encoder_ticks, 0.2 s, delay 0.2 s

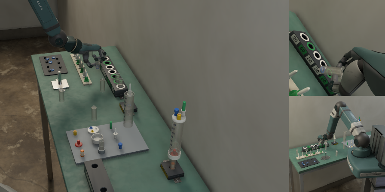R joints 65 53 106 -35 -13, 330 -572 96, 2 -37 -93, 55 -77 32, 7, tips 18 31 106, 18 62 108, 6 44 65. Torso joints 771. Base. Camera -1209 -820 980, 83 2 -56, 6 -100 6
2791,2648,3251,1647,1899,7,18,31,106,18,62,108,6,44,65,771,0,0,2048

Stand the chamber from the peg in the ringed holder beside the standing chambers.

2793,2718,3064,1794,1523,0,18,33,105,18,59,106,6,44,65,771,0,0,2048
